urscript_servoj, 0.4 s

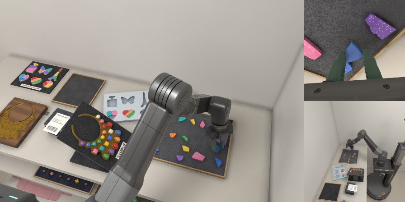R joints 22 57 70 -12 59 -54, 560 -312 47, -16 -13 -98, 62 -78 0, 29. Torso joints 509. Base. Camera -178 -249 1084, 65 21 -73, 29 -96 -2
servoj([0.3800, 1.0020, 1.2157, -0.2103, 1.0370, -0.9339])
rq_move(188)
set_torso([0.509])
set_base([0.000, 0.000, 0.0000])

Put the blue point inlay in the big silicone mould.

servoj([0.2080, 0.9304, 1.2924, -0.1379, 1.0918, -0.5421])
rq_move(197)
set_base([0.000, 0.000, 0.0001])
